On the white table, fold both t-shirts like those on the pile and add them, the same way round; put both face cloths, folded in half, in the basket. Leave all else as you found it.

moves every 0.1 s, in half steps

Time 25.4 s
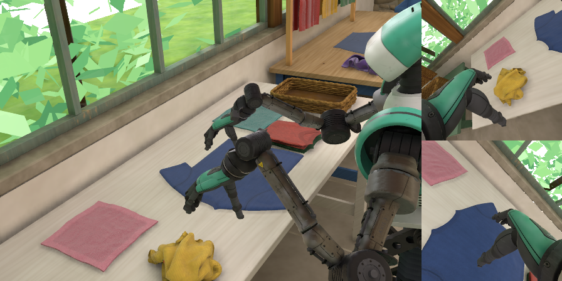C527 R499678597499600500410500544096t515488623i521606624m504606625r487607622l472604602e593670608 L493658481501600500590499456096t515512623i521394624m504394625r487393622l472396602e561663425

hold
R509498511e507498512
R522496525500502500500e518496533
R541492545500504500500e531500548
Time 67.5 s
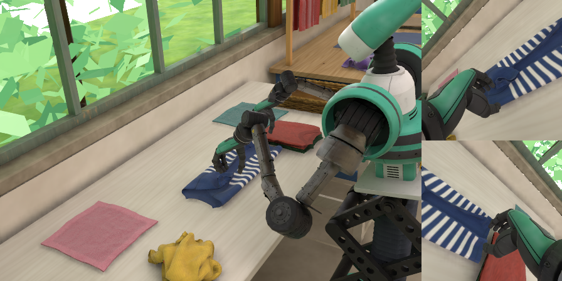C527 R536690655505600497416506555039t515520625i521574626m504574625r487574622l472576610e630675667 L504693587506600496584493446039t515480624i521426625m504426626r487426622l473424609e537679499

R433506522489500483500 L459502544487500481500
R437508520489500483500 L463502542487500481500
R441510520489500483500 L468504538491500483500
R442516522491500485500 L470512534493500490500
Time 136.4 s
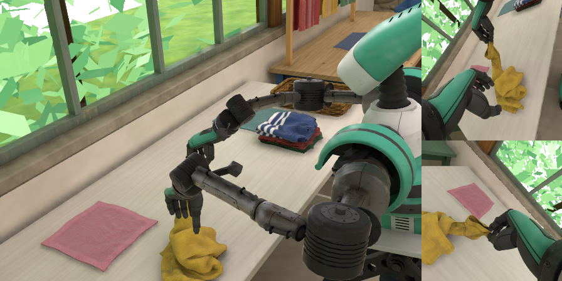C527 R482662538492600502406492532000t515546621i521558625m504555624r487552622l473554609e567633590 L477664478500600500529500404049t515485624i521421625m504421625r487421622l473419610e540614395

L481542479500470500500t500496500i500502500r500504500l500504500
L481550479500466500500t501489498i500506499m500504499
L483554481500464500500t500496500i500505500m500504500r500504500
L485556485500464500500t500497500i500502500m500502500l500502500
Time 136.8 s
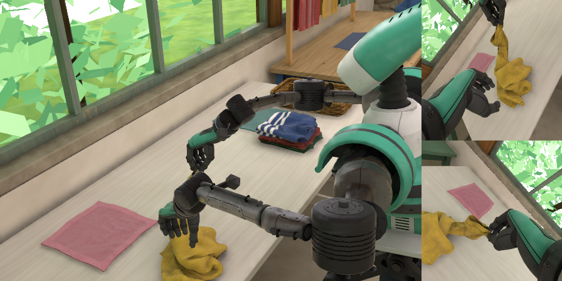C527 R482662538492600502406492532000t515546621i521558625m504555624r487552622l473554609e567633590 L473674474500600500550500413035t516476623i521427625m504425625r487425622l473423610e543612395

L487556489500464500500t500493499i500504500m500503500r500503500l500504500
L489554491500464502500t499500500i500502500m500504500
L492556496500466500500t500498500i500502500m500501500r500502500l500503500
L494558500500466500500t500503501i500501500m500501500l500501500
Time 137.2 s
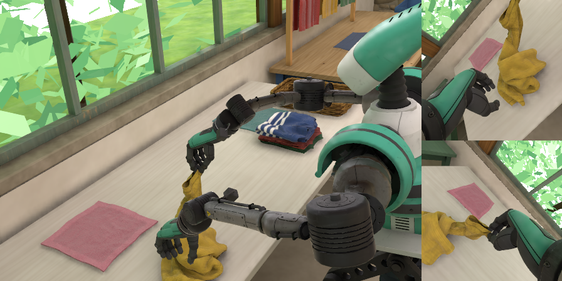C527 R482662538492600502406492532000t515546621i521558625m504555624r487552622l473554609e567633590 L471686472500600500569500428031t515475624i521429625m504428625r487428622l473427610e541610396

L496560504500466500500t500500501r500502500l500501500
L496562506500468502500t500495499i500503500m500502500
L498562506500470502500t499500500i500499500m500499500
L500564504500478500500t500496499i500502500m500501500
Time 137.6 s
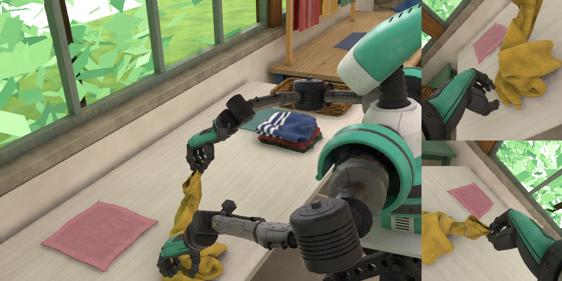C527 R482662538492600502406492532000t515546621i521558625m504555624r487552622l473554609e567633590 L470699473500600500584500445028t515473624i521431625m504429625r487430622l472427610e536614397

L500562502500486500500t500503500i500500501m500502500
L500550502
L500534502t500503501
L500516500i500500499
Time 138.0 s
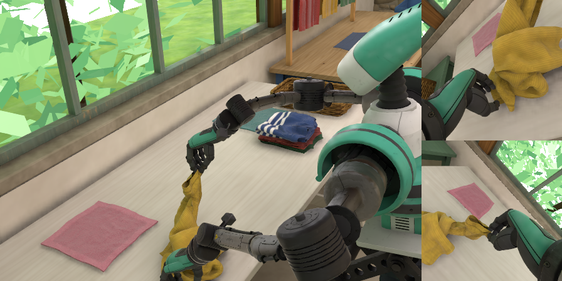C527 R482662538492600502406492532000t515546621i521558625m504555624r487552622l473554609e567633590 L470709473501600500587499450029t515475624i521431626m504430625r487430622l472427610e532620399

hold
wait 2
L500500500
hold
L500504500
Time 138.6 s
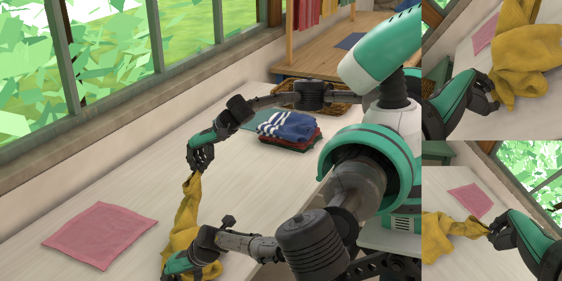C527 R482662538492600502406492532000t515546621i521558625m504555624r487552622l473554609e567633590 L470710473500600500587500450030t515476625i521431625m504431625r487430622l472427610e532620399

L498506498
L498508498
L498508498
hold
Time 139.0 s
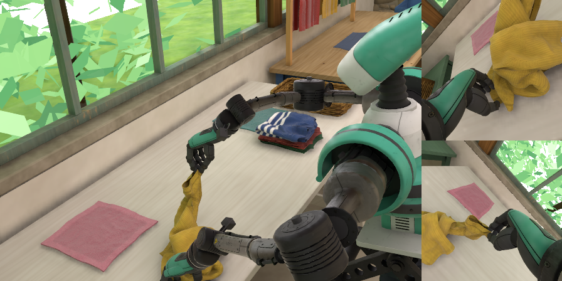C527 R482662538492600502406492532000t515546621i521558625m504555624r487552622l473554609e567633590 L470712473500600500587500450030t515476625i521431625m504431625r487430622l472427610e531621399

L500502500
hold
hold
L500502500m500500501
L500504500
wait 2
Li500499501m499499501
L500506498
Lm499498501
hold
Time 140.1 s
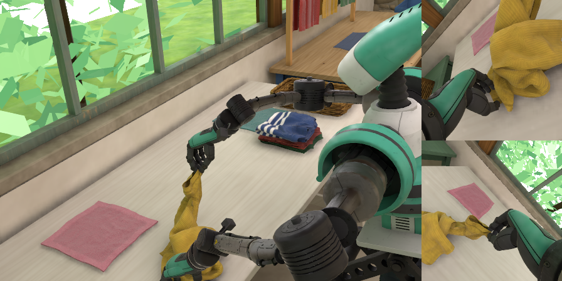C527 R482662538492600502406492532000t515546621i521558625m504555624r487552622l473554609e567633590 L470712473500600500587500450029t515476625i521431625m504432625r487430622l472427610e531621399

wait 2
L500506500t500498500i500501500m500500501r500502500l500501500
Lt500495499i500503500m500501500r500507500l500507500
L498506500t501488497i500506498m500503499l500508500
Lt502481494i500510497m501505498r500505500
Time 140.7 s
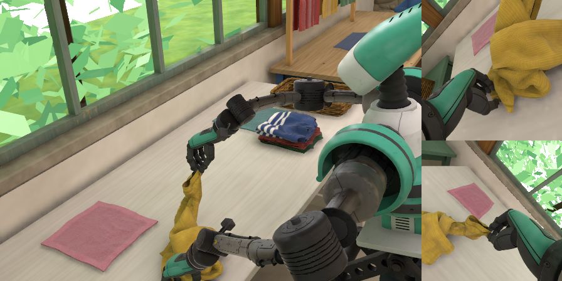C527 R482662538492600502406492532000t515546621i521558625m504555624r487552622l473554609e567633590 L469712473500600500587500450017t516467623i521436624m504434624r487436622l472434610e531621399

L498506500t503475491i500514496m501507498
Lm500506499r500502500l500502500
L500502502t501487495i500508498m500505499r500502500l500502500
L500502502i499510497m500504499r500503500l500503500
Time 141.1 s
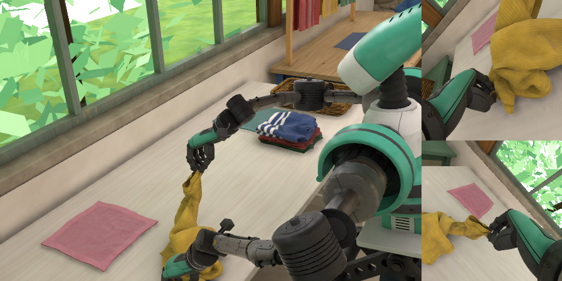C527 R482662538492600502406492532000t515546621i521558625m504555624r487552622l473554609e567633590 L469713473500600500587500450000t517456620i521441624m504440623r487439622l472437610e531622399

L498502502t501486494i499511497m500504499r500503500l500503500
Li499512496m500504499r500503500l500503500
L498504502t502485493m500504499r500503499l500503500
Lt502484493i500513496m500504499
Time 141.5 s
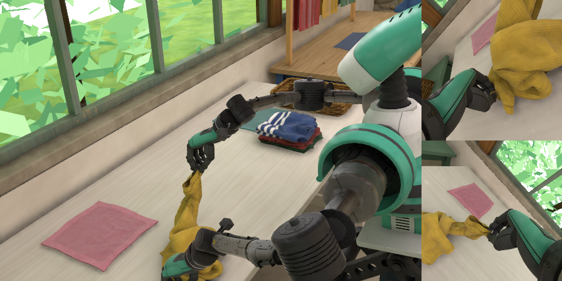C527 R482662538492600502406492532000t515546621i521558625m504555624r487552622l473554609e567633590 L469713474500600500587500450000t517456620i520441624m504442623r487443622l472441610e530622399

L498504500m500504499r500502500
Lm500504499l500501500
Lt502483492i499514495m500505499r500502500l500502500
Lt501482492r500502500
Li499514495l500502500
Lt502481491i499515494m501505498r500502500
Ll500502500
R500496502500500502500 L500500498500500500500
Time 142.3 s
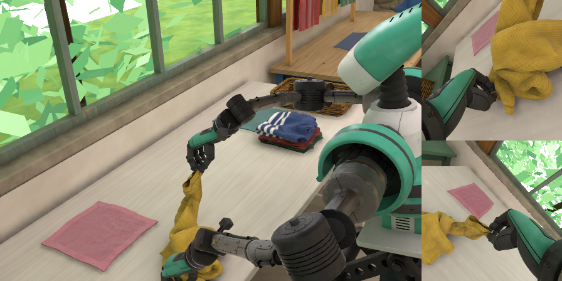C527 R482662538492600502406492532000t515546621i521558625m504555624r487552622l473554609e567633590 L469712474500600500587500450000t517456621i521442625m504444624r487447622l472444610e530622399

R502486506 L496484496500502500500m500506498
R505472510502500504500 L494464494500506502500
R509458517502500504500 L490438493502510504500t502481491i499516494
R513450521502500506500 L491424491502512504500e529468488
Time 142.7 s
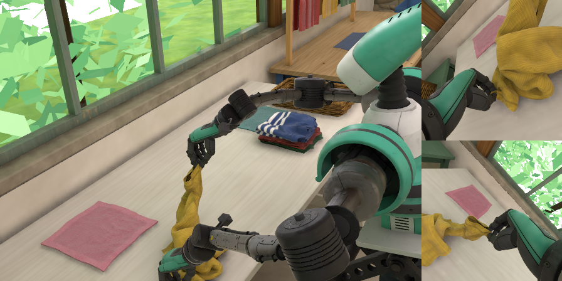C527 R483657539490599503406489532000t515546621i521558625m504555624r487552622l473554609e568631592 L467706473499600501585501447000t517456621i521441625m504445624r487447622l472445610e533618398

R514446525502500506500 L490418493504512504500t502480491r500501500
R514448525504500506500e515474523 L490420497504512504500i500517494m500506498l501501500
R514450527504500506500 L490422501504512504500
R516452529502500506500 L488422505506514504500t502480490i499518493r500501500
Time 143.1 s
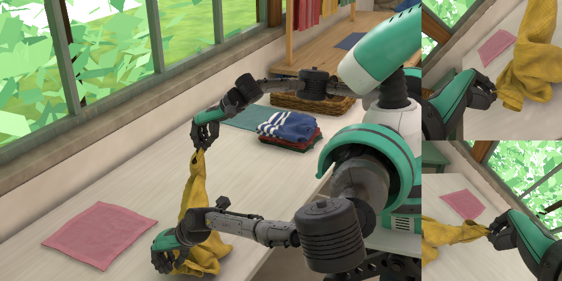C527 R486647545485599505406484531000t515546621i521558625m504555624r487552622l473554609e571626597 L465690472496600503580505440000t517455622i522442626m504446624r487448622l473446610e539612396

R518452531501500508500 L488422507506516506500t501479490i498518493m501506497r500502500l500501500
R518452531503500508500 L487420511506516506500
R518452531503500508500 L485420513508516506500
R520454531502500506500 L485422515508516506500t502478489i498519492l500501500
